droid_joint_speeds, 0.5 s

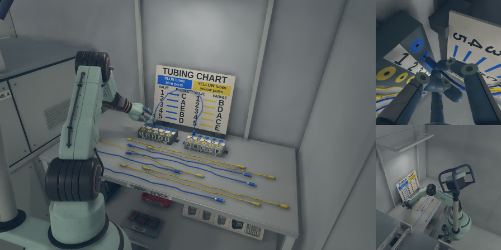R joints -22 40 90 -78 58 133, 614 48 84, 50 -66 -57, 30 -48 82, 15, tips 0 28 100, 9 1 143, -9 0 143. Torso joints 252. Base. Camera -447 -423 712, 84 22 -49, 28 -96 4

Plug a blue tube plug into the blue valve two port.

[-0.01, 0.04, -0.08, 0.10, 0.05, -0.17, 0.90, 0.000, 0.000, 0.000, 0.000, 0.000, 0.000, 0.000, 0.000, 0.000, 0.000, 0.000, 0.000, 0.000]
